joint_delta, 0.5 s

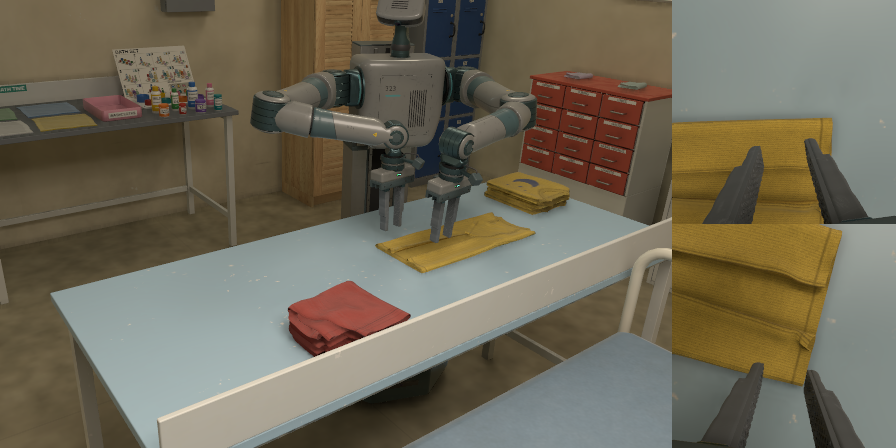R joints 93 43 -100 120 85 -80 54, 525 -187 76, 4 1 -100, 41 -91 1, 42. L joints 91 -2 -96 60 -81 86 -92, 669 -98 96, -8 -3 -100, 44 -90 -1, 43. Torso joints 662. Base. Camera 2082 -823 779, -88 27 -39, 28 96 3

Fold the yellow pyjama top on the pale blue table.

R465498489495455520552500 L457441488409482479406500 T501 B500500500
